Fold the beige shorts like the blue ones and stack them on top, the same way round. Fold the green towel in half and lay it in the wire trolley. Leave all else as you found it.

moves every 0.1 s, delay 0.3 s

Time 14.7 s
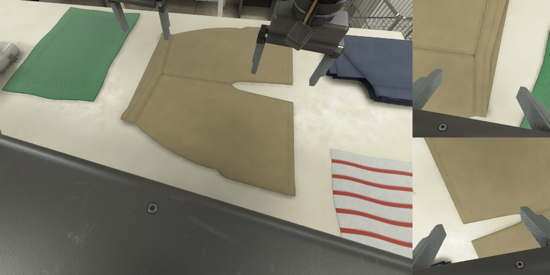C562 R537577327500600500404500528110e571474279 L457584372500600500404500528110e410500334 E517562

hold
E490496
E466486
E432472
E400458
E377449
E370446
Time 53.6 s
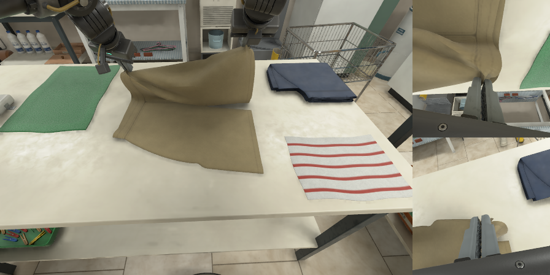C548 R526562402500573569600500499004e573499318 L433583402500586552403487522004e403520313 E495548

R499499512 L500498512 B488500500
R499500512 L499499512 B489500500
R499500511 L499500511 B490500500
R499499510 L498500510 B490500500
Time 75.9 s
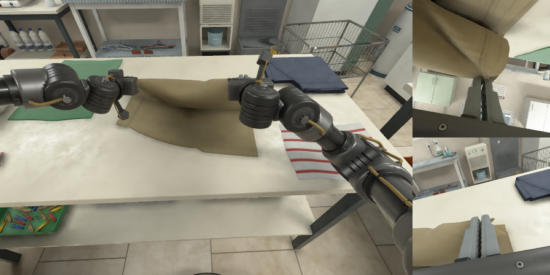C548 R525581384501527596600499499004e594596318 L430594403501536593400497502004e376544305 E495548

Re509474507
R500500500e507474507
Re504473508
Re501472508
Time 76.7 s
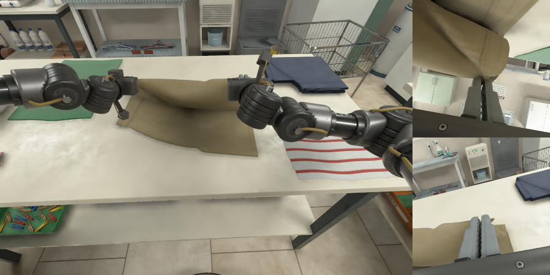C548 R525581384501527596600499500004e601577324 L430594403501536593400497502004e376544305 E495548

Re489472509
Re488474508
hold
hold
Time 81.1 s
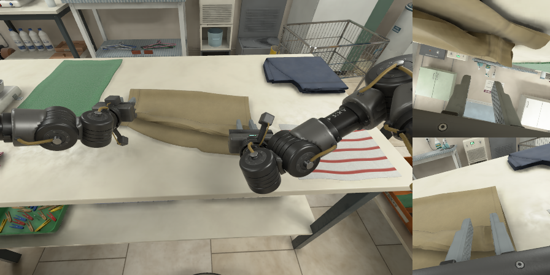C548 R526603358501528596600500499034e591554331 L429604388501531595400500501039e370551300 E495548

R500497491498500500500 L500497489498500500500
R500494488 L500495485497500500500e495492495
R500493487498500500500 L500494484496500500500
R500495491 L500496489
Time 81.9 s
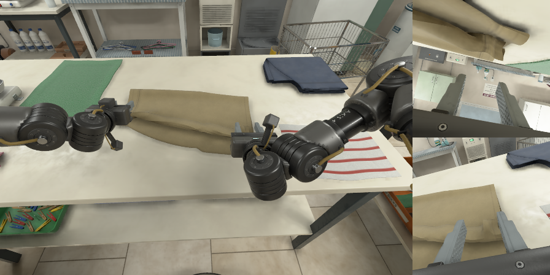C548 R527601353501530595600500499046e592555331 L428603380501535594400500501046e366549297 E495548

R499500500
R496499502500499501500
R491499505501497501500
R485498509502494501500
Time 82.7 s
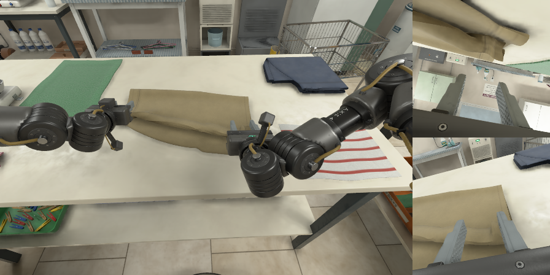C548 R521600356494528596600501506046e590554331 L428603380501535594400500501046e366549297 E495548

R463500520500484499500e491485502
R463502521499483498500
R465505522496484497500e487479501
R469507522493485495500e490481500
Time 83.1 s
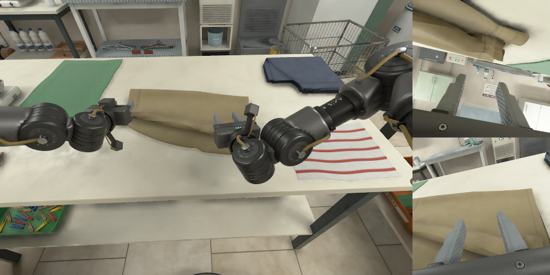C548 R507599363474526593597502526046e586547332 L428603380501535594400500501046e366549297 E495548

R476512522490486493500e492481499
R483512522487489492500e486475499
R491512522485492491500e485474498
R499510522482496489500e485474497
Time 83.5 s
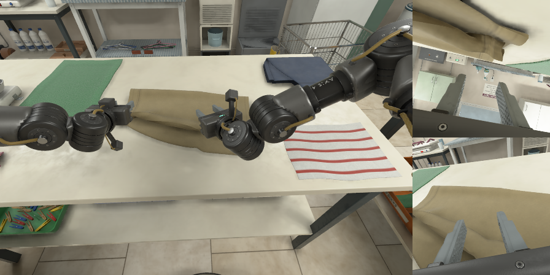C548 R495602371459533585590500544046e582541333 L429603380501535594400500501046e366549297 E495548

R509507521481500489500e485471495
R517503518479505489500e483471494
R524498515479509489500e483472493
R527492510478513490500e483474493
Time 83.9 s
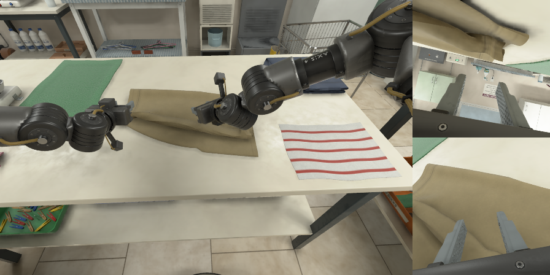C548 R492606381457556571585498552046e576531332 L428603380501535594400500501046e366549297 E495548

R529487505479516492500e484475492
R529482500480518493500e484476492
R528479496481519494500e485478491
R524476492482520496500e485479491
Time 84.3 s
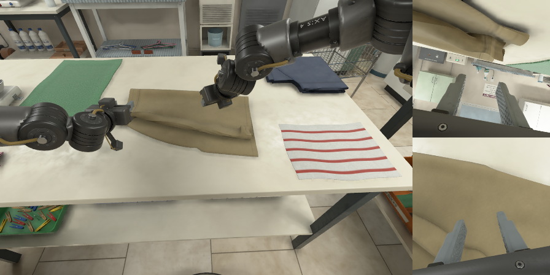C548 R502605386475579556592500540046e570520329 L428603380501535594400500501046e366549297 E495548

R521476489484520497500
R516475487486519498500
R512477487488517499500
R509479487490514500500
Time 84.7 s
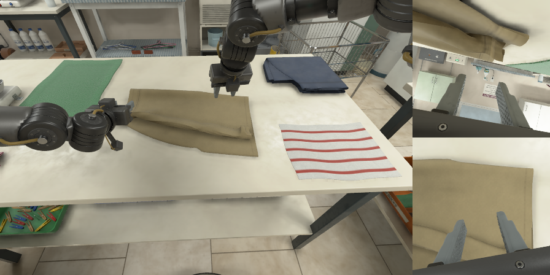C548 R514595384496594535599501510046e564509325 L428603380501535594400500501046e366549297 E495548

R506482489492512500500
R504487491494509500500e492491495
R502492494496506500500
R501496497498503500500
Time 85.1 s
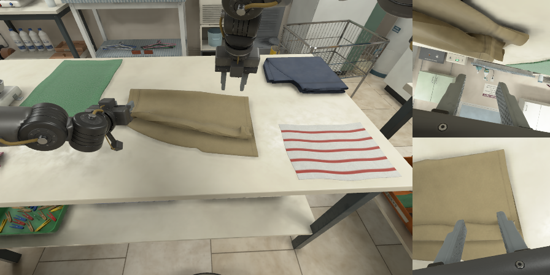C548 R518586379502598521599501489046e561504322 L428603380501535594400500501046e366549297 E495548

hold
R500500500
hold
hold
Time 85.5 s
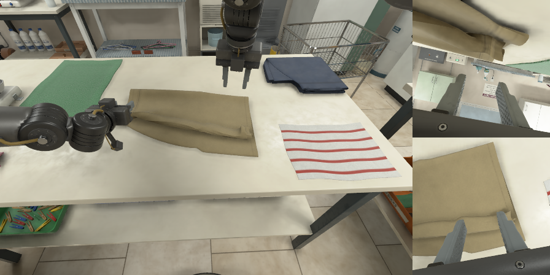C548 R518584377503598517599500483046e560503321 L428603380501535594400500501046e366549297 E495548

R500502500500500500503 L500498501498500500503
R500504500499500500506 L501498502495501500507
R500506500 L502497505493501501500
R500508500499500500507 L503497506491501501506
R499510500 L504496508488501501500
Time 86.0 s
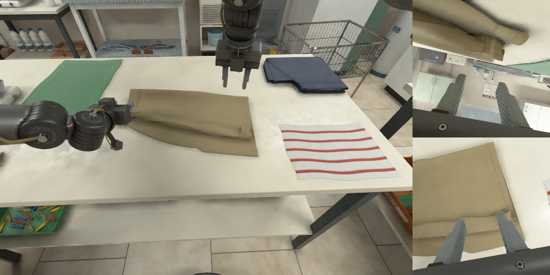C548 R518584378503598517599500483052e559503321 L429603381501537593400500501052e367549297 E495548

R499512500499500501506 L506496509486502501507
R499514500498500501500 L508497510484502502500
R500514500498500500507 L509498509484502502506
R499514500498500500500 L511498509484501502500
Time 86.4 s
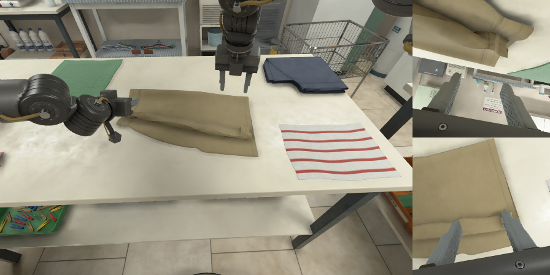C548 R518588378503599516599500483065e559505323 L430602383502550587400499503065e370544300 E495548

R499513499498500500506 L512501508484502501507e527483515
R499513499 L513501509485502501500
R499513500499500501507 L513502508485502502506
R498514500498500501500 L514503507484502502500
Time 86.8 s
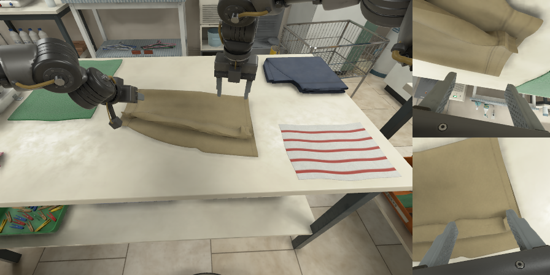C548 R517594377502599513599500483078e558508325 L434601387503568574400498506078e378537305 E495548

R499514500498500501506 L514505507484502501507
R499514500498500500500 L513506506485502501500
R499514500498500500507 L512508505485502502506
R499513500 L512509504485502502500
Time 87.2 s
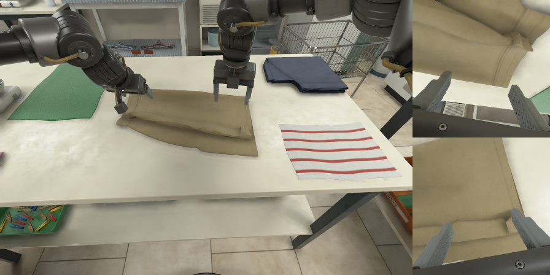C548 R517599377502599510599500483091e558512326 L439602390504582557400498510091e390532311 E495548

R499513500499500500506 L511510503485502501506
R499514500498500500500 L509510502485502501500
R499513500498500500504 L507511500485502502504
R499511500 L505510500487501502500
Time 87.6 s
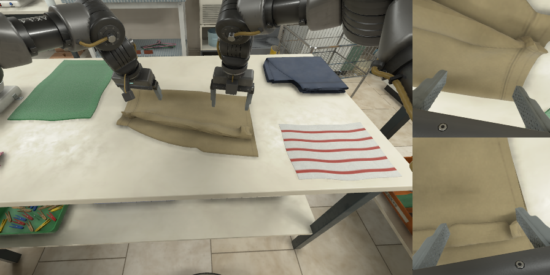C548 R516605378501600508599500483104e557517328 L445606393504594535401499513104e408532318 E495548

R499509499499500501500 L503509499489501501500
R499507499 L501507498492501501500e539508503
R499505500 L500504499495501501500
hold
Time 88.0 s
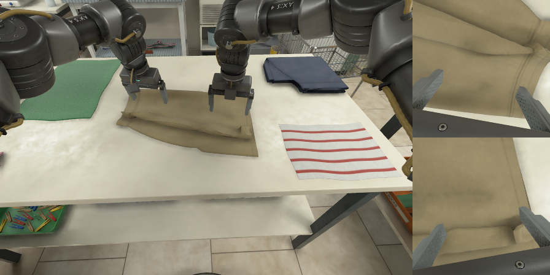C548 R516610377501600506599500483108e556520330 L447610393503599516401500516108e428536322 E495548

hold
L499500500
hold
hold
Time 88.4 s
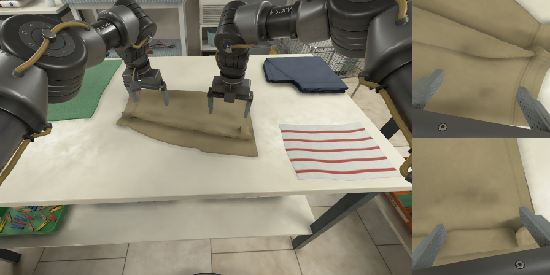C548 R516612378501600505599500483108e556522330 L447611392502599512401500517108e435537322 E495548

R501506503 L500506500
R502513506499499500500 L500513499
R501517505 L500517499
R500515502 L499516500
R500512498 L500512499
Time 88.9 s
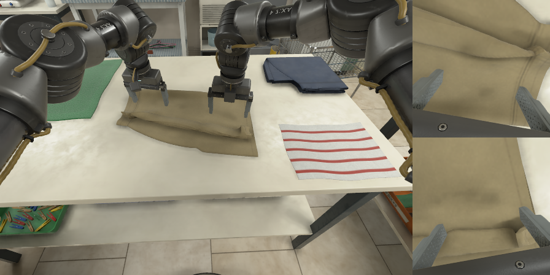C548 R516613378501600505599500483108e555524331 L447613392502599512401500517108e434539323 E495548

R500508496e504509503 L500509497
R499505494 L500505495
R499503492 L499503493
R498500490 L498501491
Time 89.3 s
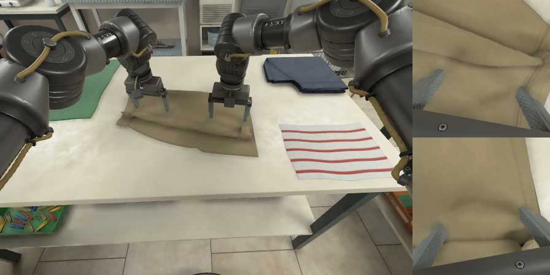C548 R516619379501600504599500484108e555527332 L447619392502599512401500517108e433541323 E495548

R497499488 L498500490
R498499487 L498499489
R498500487 L498499489
R498500487 L498500490
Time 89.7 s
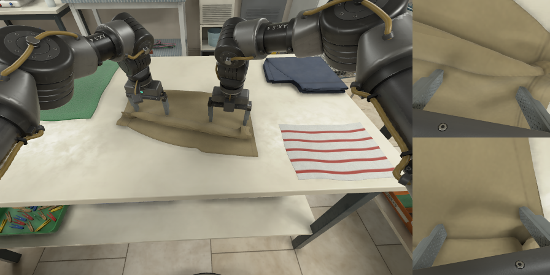C548 R516620375501600505599500484108e558528332 L447620389502599512401500517108e426540322 E495548

R498500487 L498500490
R498500487 L498499490
R498499487 L499499489
R498499487 L499499489
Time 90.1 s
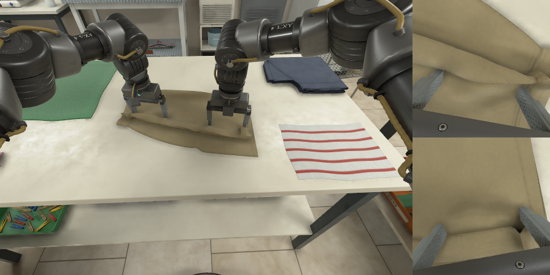C548 R515620370501600505599500484108e560527332 L446620385502599512401500517108e419539322 E495548

R498500488 L498500489
R498500487 L498500490
R498500488 L498500490499500500503e491495497
R499500492 Le495494498
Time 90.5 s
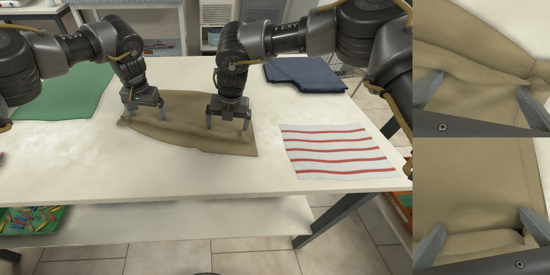C548 R514620366501600505599500484108e561526332 L445620381502599512401500517108e414538321 E495548

hold
hold
hold
hold
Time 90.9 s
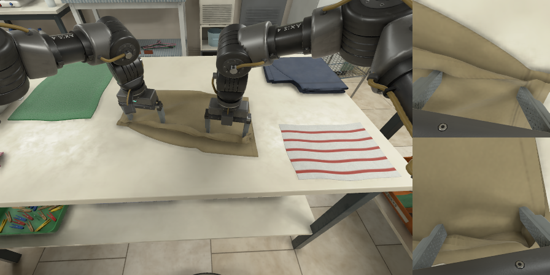C548 R513620361501600505599500484108e563526332 L445620378502599512401500517110e411536320 E495548

L500500499
hold
hold
hold
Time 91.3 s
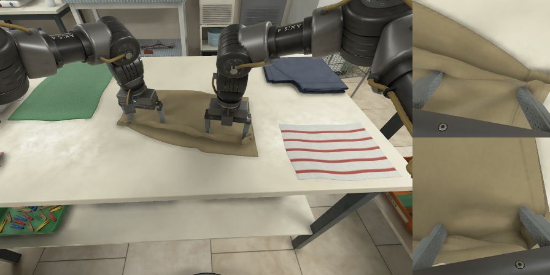C548 R513620361501600505599500484108e563526332 L445620378502599512401500517110e411536320 E495548

hold
R498500495501501499500 L499500496
R497500491 L499500491501499499500
R496499488 L498500488
R497499487 L498500488
R498500487 L498500489
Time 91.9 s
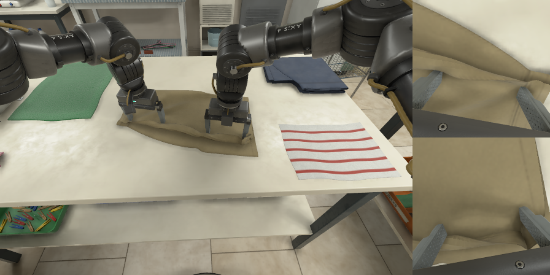C548 R513620360501600505599500483108e562525331 L444620376502599512401500517110e408536319 E495548

R499500488 L498500489
R499500488 L498500489e491495496
R498500488 L498500489e493492496
R497500487 L498499488e493492496
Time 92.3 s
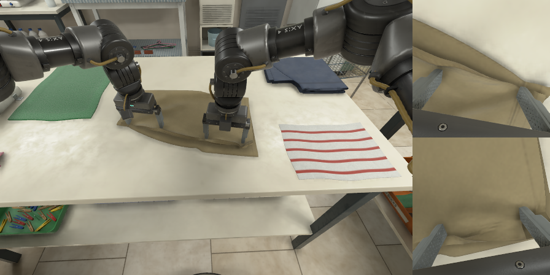C548 R512620355501600505599500483108e563525331 L444620372502599513401500516110e404536318 E495548

R497500487 L499499488e494494497
R498500488 L498500489e494495497
R498501488 L498500489e493497497
R498500488 L498500489
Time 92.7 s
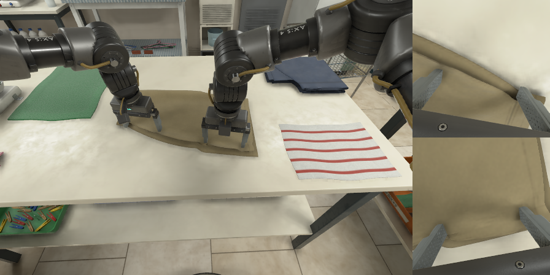C548 R511620350501600506599500483108e563524331 L443620367503599513401500516110e401533316 E495548

R498500488 L499500489
R498499489 L498499489
R498497490 L498497490
R498493491 L498493492
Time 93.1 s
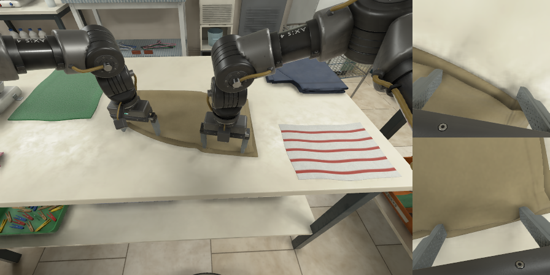C548 R510620346501600505599499483108e563524331 L442620363503599513401501516110e398533315 E495548

R499489492 L499489493
R500484494 L500484494
R500482495 L500482496
R499487498 L499487498
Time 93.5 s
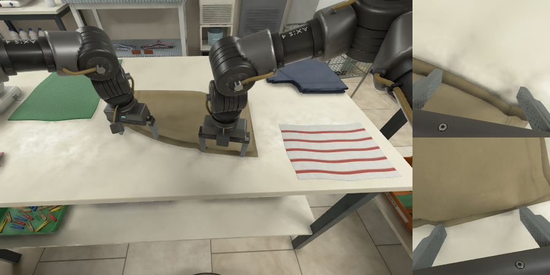C548 R509618341501600505599500483108e563522330 L441618359503599513401500516110e395531313 E495548

L500495499
R500500500
hold
hold
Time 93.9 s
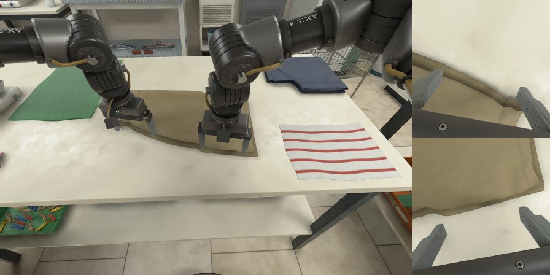C548 R509613340501600506599500483108e564519330 L441613358503599513401500516110e394528312 E495548

R500497499e499496499 L500497499
R500492500e499489498 L500492499e501490500
R500484500e499482499 L500484500e501482500
R500476500e500476499 L500476500e501476500
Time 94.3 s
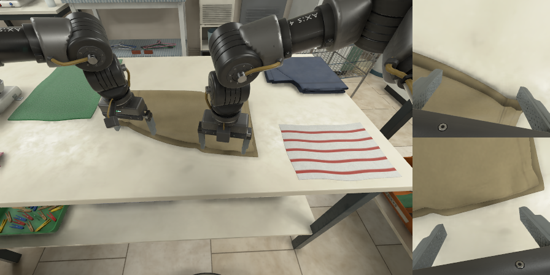C548 R509613340501600505599499483108e564519329 L441613358503599512401501516110e394528312 E495548

R500471499e501473499 L500471500e501474499
R500473499e501475499 L500473499e501476500
R500476500e501477500 L500476500e501478500
R500479500e500479500 L500479500e500479500
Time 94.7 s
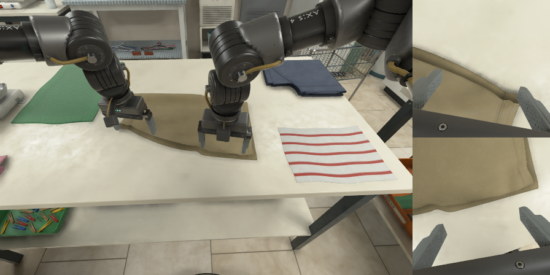C548 R509612340501600505599499483108e564516328 L441611358503599512401501516110e394525312 E495548

R500481500e500480500 L500481500e501480500
R500482500e500481500 L500482500e500482501
R500484500e500483501 L500484500e500483501
R500490500e500488502 L500490500e500488502
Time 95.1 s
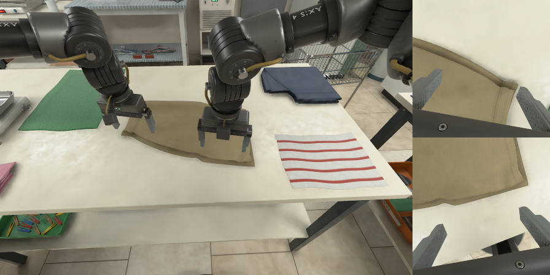C548 R509611340501600505599499483108e564516328 L441610358503599512401501516110e394525312 E495548

hold
hold
hold
R500499500
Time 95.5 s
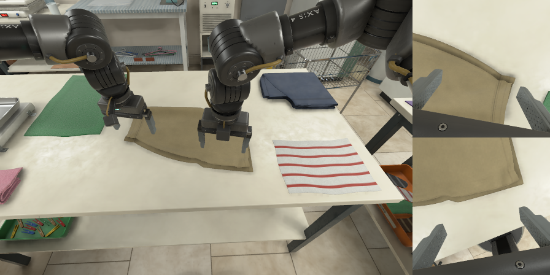C548 R509612340501600505599499483108e564518329 L441612358503599512401501516110e394527312 E495548

L500499499
B501500502
B505500510
B512500524
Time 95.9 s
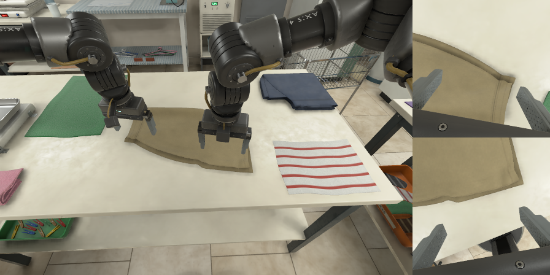C548 R509613340501600505599499483108e564518329 L441613358503599512401501516110e394528312 E495548

L498501501 B521501540
R497501502 B528501553
L496502502 B532502562
B535502569
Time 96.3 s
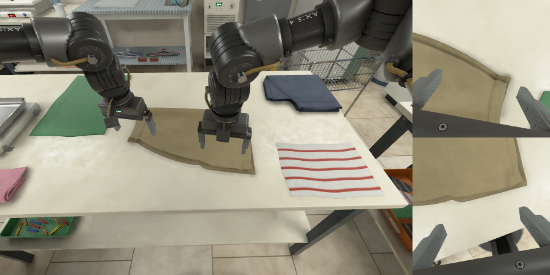C548 R509612340501600506599500483108e560518333 L441612358502599513401500516110e391528312 E495548

R499499499 L499499498 B537503573
B538502571
B536502567
L500500501 B531502560
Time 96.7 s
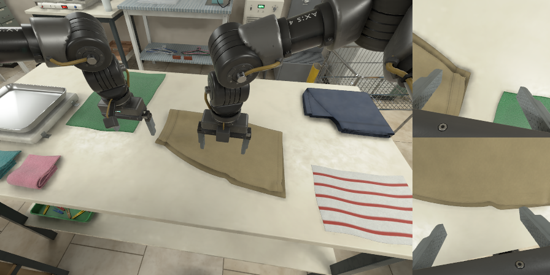C548 R509613340501600505599499483108e560518333 L441613358503599512401501516110e391528311 E495548

B526502552
B519501537
L502498497 B512501521
R503499498
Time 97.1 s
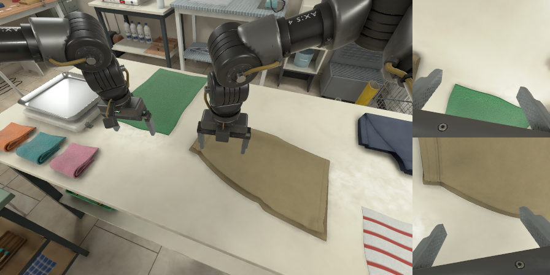C548 R509613339502600505599499483108e561518330 L441613357503599512401501516110e392528310 E495548

R504499499 L504498499
hold
hold
hold
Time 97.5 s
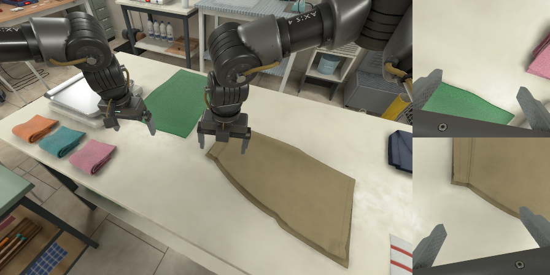C548 R509613340502600505599499483108e564518329 L441613357503599512401501516110e394528312 E495548

hold
hold
R501500499
hold
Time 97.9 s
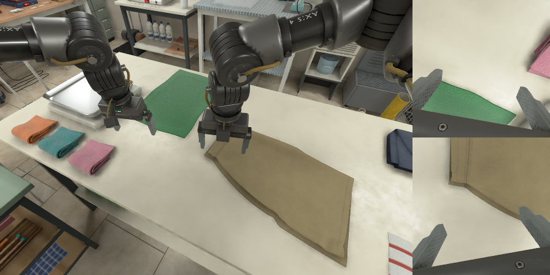C548 R509613340501600505599499483108e564518329 L441612358503599512401501516110e394528312 E495548

L500500500
hold
R501500504 L503500500
R504501510500501500496 L509500500501501500493
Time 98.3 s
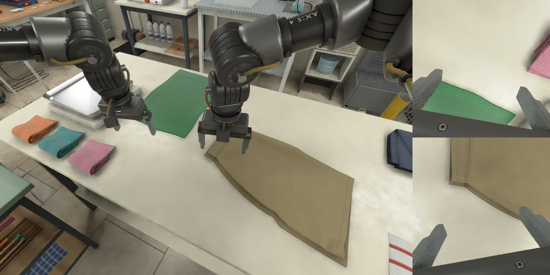C548 R509613340501600505599499483108e563518329 L441612358503599512401501516110e394528312 E495548

R508502517500502500500 L516501500501502500500
R510504523500503500489 L522503501501503499487
R512505530499504500500 L529505502502504499500
R514506535499504501493 L535506502502504499493
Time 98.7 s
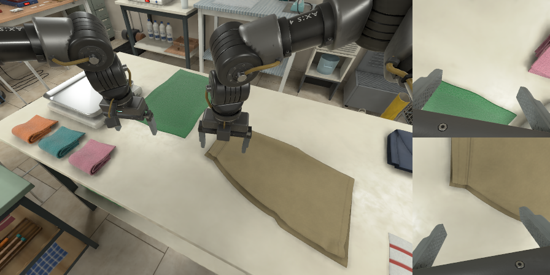C548 R510613342502600505598499482108e565519329 L444613358503599513401500517108e396528313 E495548

R514507536500504501500 L539508502502504500500
R514508536500505500493 L541509503503505499493e530504510
R512507533500505500500 L541509503503505499500
R511508531500505500493 L539510502503505499493
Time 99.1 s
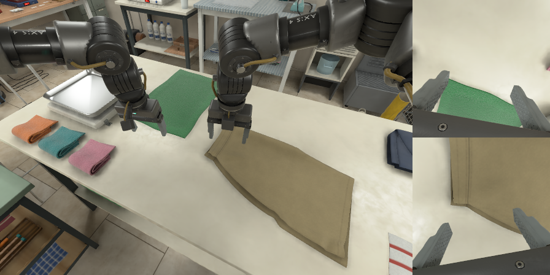C548 R514615353501600504598499478090e567521330 L454614358504599515402501521090e402530316 E495548

R509508529500504500500 L539511502503505499500
R509509527500504500493 L538511503503505499493
R507509525499504501500 L537511503502505499500
R507510523499505501494 L536512502503504499493
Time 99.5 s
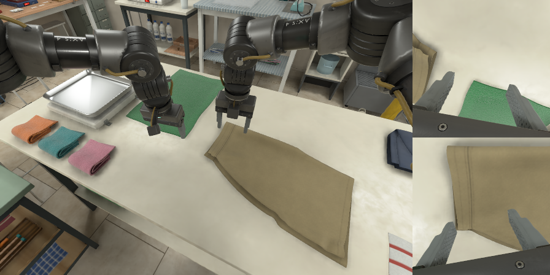C548 R520618369501600503596500471076e565527332 L472619360507598519404501529076e418533321 E495548

R505510520500505500500 L534511502503504499500e528508503
R503510518500505500493 L532512501503505499493e527508502
R502510516500505500500 L529511501503505499500e524508501
R502512514500505500493 L527511499503505499494e520508500
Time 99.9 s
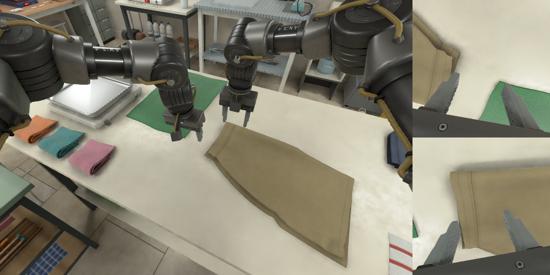C548 R523622378501600501594500466063e561531333 L485623361509597521406501534062e427537322 E495548

R501512512500504500500 L524509499502505499500
R499512510500504500495 L522509498502505499495
R498510507500504501500 L517507498503504499500
R498509504500504501500 L513505497503503499500
